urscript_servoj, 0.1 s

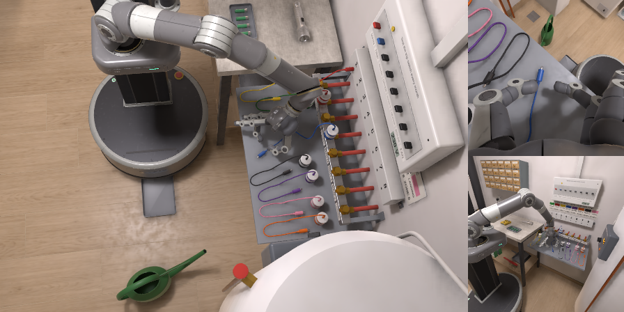R joints -54 59 20 79 156 -89 80, 424 461 42, 36 -47 -80, -76 -65 4, 27, tips 0 -26 157, 30 124 158, 0 24 160, -30 125 157. Torso joints 737. Base. Camera 955 190 1597, -30 9 -95, 11 99 6
servoj([-0.9342, 1.0280, 0.3432, 1.3801, 2.7195, -1.5549, 1.3890])
rq_move(210)
set_thumb([0.000, -0.026, 0.157])
set_index([0.030, 0.124, 0.158])
set_middle([0.000, 0.024, 0.160])
set_ring([-0.030, 0.125, 0.157])
set_torso([0.737])
set_base([0.000, 0.000, 0.0000])

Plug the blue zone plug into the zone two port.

servoj([-0.9664, 1.0913, 0.2989, 1.3235, 2.6948, -1.5936, 1.4100])
rq_move(209)
set_thumb([0.000, -0.027, 0.157])
set_index([0.030, 0.125, 0.157])
set_ring([-0.030, 0.126, 0.156])
set_base([0.000, 0.000, -0.0001])
